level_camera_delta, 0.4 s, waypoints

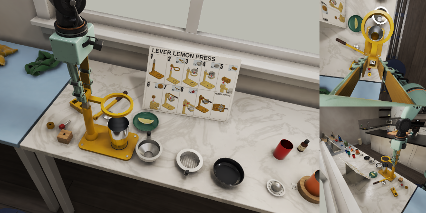R -221 612 658, 1 100 0, -24 0 -97, 35. Base. Camera 879, 6 71 70, 100 -8 0

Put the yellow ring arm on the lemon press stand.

R500541500501500501490 B500500500
